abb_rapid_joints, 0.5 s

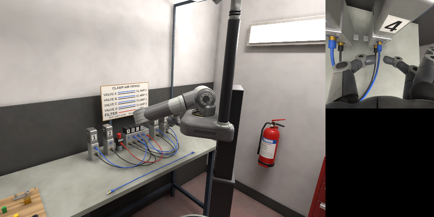R joints -19 109 -71 132 125 86 -28, 370 -420 110, 35 -49 -80, -53 -81 26, 17, tips 0 -21 158, 30 123 159, 0 19 160, -30 123 158. Torso joints 989. Base. Camera -36 1106 720, 29 -92 -27, -95 -30 2
MoveAbsJ [-19.2,108.9,-70.5,131.6,125.4,85.9,-27.8], vmax, fine, tool0;
g_MoveTo 17.1;
Set_thumb [0.0,-21.4,158.2];
Set_index [30.3,122.7,158.9];
Set_middle [0.0,19.1,160.2];
Set_ring [-30.3,123.4,158.3];
Set_torso [989.4];
Set_base [0.0,0.0,0.0];

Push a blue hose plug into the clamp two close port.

MoveAbsJ [-31.4,99.1,-75.9,137.6,98.1,83.5,-18.1], vmax, fine, tool0;
g_MoveTo 16.9;
Set_thumb [0.0,-21.6,157.7];
Set_index [30.3,125.0,157.3];
Set_middle [0.0,18.9,160.3];
Set_ring [-30.3,124.8,157.3];
